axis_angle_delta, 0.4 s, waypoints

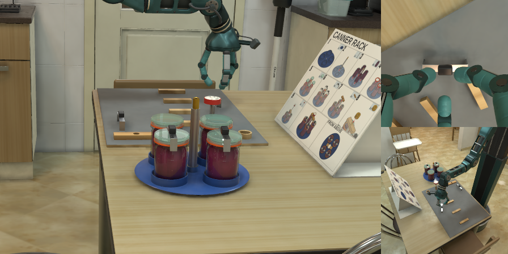R 560 7 93, 0 0 -100, -93 -37 0, 33, tips 0 -21 153, 19 11 153, -26 15 153. Base. Camera -175 -1592 509, 36 88 -30, 93 -36 5

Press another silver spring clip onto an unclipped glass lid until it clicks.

position: 0.0 -0.1 -0.5; rotation: 0.06 -0.02 1.00 0.2; gripper: 3.2; thumb: 0.0 0.2 0.0; index: -0.2 -0.1 0.0; middle: -0.2 0.2 0.0
base: 0.0 0.0 0.0
